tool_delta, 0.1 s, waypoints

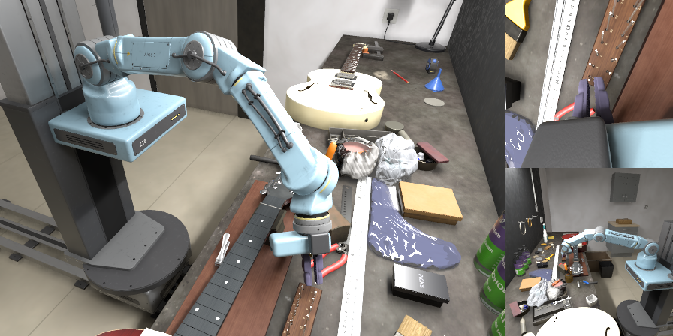R 126 522 378, 9 86 -50, -99 2 -15, 8. Base. Camera 1358, 1 59 81, 100 -2 0

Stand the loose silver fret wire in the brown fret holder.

R503500485500501500505 B501500500
